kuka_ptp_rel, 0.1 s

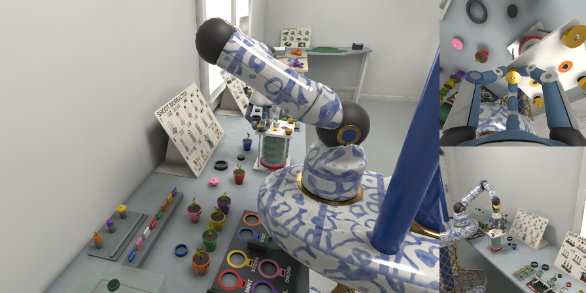R joints -20 58 -89 122 63 73 52, 332 -252 197, 0 0 -100, -86 -51 0, 21, tips 0 -18 146, 16 9 146, -16 9 147. Torso joints 593. Base. Camera 60 607 602, 40 -78 -48, -89 -45 -2

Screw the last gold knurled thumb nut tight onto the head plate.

PTP_REL {A1 -0.03, A2 1.83, A3 -1.05, A4 0.16, A5 1.25, A6 1.59, A7 11.29}
GRIP(5.8)
